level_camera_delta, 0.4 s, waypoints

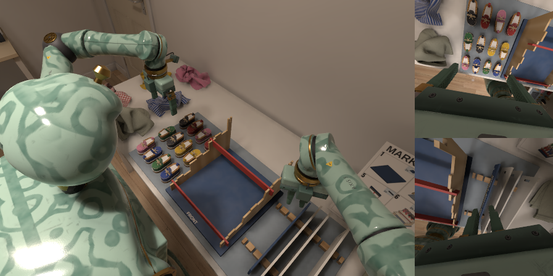R 236 598 276, 2 100 -7, 95 -4 -31, 23. L -165 520 614, 0 100 0, 66 0 -75, 110. Base. Camera 799, -2 76 65, 100 2 0

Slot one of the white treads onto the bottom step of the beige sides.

R575511411506548500500 L499500500499500500500 B500500500
